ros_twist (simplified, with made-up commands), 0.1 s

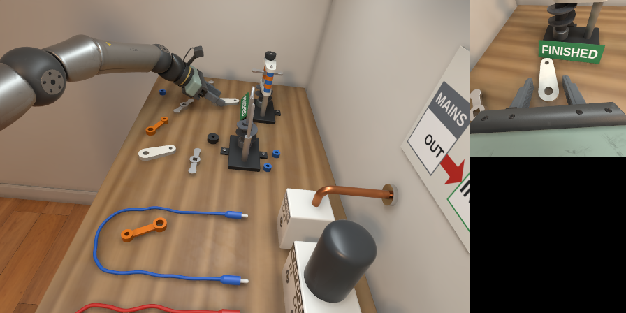R 884 123 22, 67 -47 -57, -58 -82 -1, 51. Base. Camera 252 -438 493, 62 45 -64, 66 -75 10

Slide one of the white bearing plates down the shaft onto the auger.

twist: {linear: {x: 0.003, y: -0.006, z: -0.012}, angular: {x: 0.00, y: 0.00, z: 0.00}}
gripper: {position: 0.051}
cmd_vel: {linear: {x: 0.000, y: 0.000}, angular: {z: 0.00}}
